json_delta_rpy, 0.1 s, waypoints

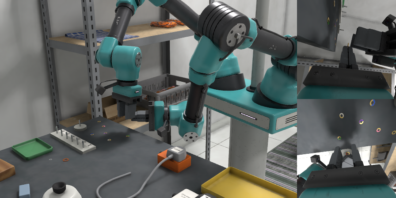R 625 6 70, 11 3 -99, 22 -98 0, 28. L 586 -8 47, 84 -55 1, -1 0 100, 0. Camera 1144 989 502, -50 -80 -33, -84 54 -3

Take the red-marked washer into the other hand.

{"right": {"position": {"x": 0.2, "y": 0.5, "z": -0.6}, "rotation": {"roll": -0.1, "pitch": 0.6, "yaw": -0.8}}, "left": {"position": {"x": -0.1, "y": -0.1, "z": -1.2}, "rotation": {"roll": -0.2, "pitch": 0.5, "yaw": 0.3}}}
